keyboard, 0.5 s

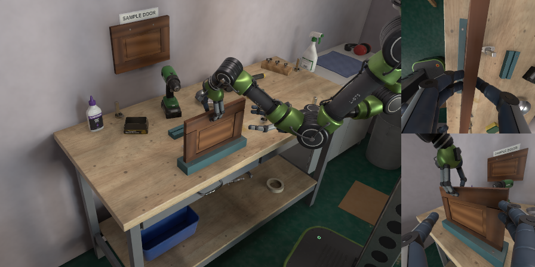R 236 755 1138, -98 1 20, 19 0 98, 109, tips 0 -64 146, 12 63 147, -12 63 147. L 70 743 1129, 0 100 6, -62 -5 78, 11, tips 0 15 145, 12 -13 145, -12 -13 146. Base. Camera 1859, 2 59 81, 100 -4 0

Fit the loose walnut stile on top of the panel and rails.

R> x1 L> d1 f5 x11
